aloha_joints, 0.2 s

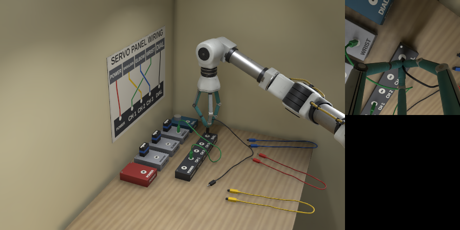R joints 91 65 -44 48 -119 112 -14, 597 -653 843, -3 0 -100, -98 19 3, 1, tips 0 -6 199, 6 4 199, -6 2 199. Torso joints 169. Base. Camera 435 725 1587, 19 -87 -46, -98 -22 1
[1.587, 1.132, -0.767, 0.834, -2.083, 1.946, -0.239, 0.00, 0.000, -0.006, 0.199, 0.006, 0.004, 0.199, -0.006, 0.002, 0.199, 0.169, 0.000, 0.000, 0.000]

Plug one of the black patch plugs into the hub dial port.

[1.572, 1.136, -0.765, 0.842, -2.074, 1.938, -0.233, 0.00, 0.000, 0.006, 0.194, -0.004, -0.005, 0.194, 0.004, -0.006, 0.194, 0.169, 0.000, 0.000, 0.000]
